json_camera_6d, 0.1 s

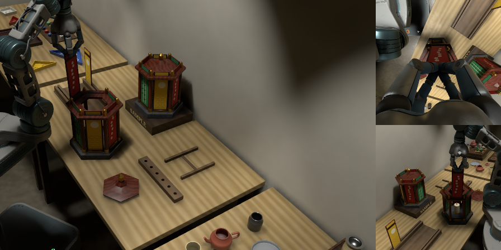R -469 -291 1684, -4 77 64, 94 -19 29, 5, tips 0 -11 156, 11 0 157, 0 13 157, -14 0 156. Base. Camera 1269, 8 -80 -60
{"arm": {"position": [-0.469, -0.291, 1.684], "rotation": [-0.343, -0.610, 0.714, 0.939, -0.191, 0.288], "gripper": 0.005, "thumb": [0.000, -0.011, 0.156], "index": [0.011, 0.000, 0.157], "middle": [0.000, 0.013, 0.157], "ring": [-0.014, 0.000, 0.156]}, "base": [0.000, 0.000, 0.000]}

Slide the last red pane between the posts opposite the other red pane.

{"arm": {"position": [-0.461, -0.290, 1.685], "rotation": [-0.341, -0.603, 0.721, 0.939, -0.193, 0.283], "gripper": 0.000, "thumb": [0.000, 0.009, 0.143], "index": [-0.021, 0.001, 0.132], "middle": [-0.002, -0.020, 0.132], "ring": [0.019, 0.001, 0.132]}, "base": [0.000, 0.000, 0.000]}
